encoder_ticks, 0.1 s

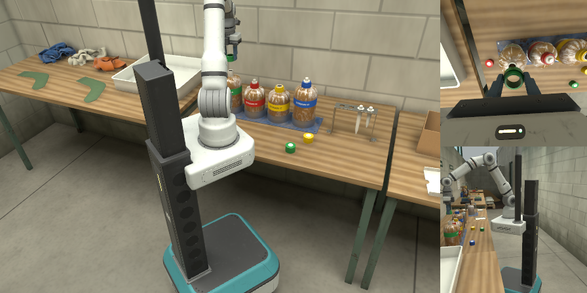R joints -54 25 98 -1 56 20, 380 431 307, 1 0 -100, 56 -83 0, 44. Torso joints 530. Base. Camera -425 -978 966, 36 72 -60, 87 -49 -8
1439,2337,3169,2042,2680,2274,44,530,0,0,2048

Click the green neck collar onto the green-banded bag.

1434,2340,3164,2044,2680,2277,34,530,0,0,2048
